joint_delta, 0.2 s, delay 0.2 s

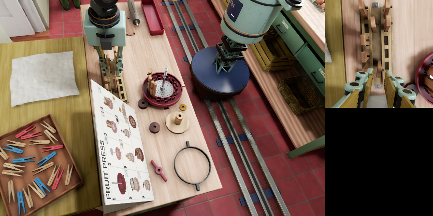R joints -25 55 77 0 47 125, 879 396 159, 0 0 -100, -99 17 0, 24. Torso joints 143. Camera 889 944 816, -21 -45 -87, -96 25 11

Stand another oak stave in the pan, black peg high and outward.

R500511502500487500492
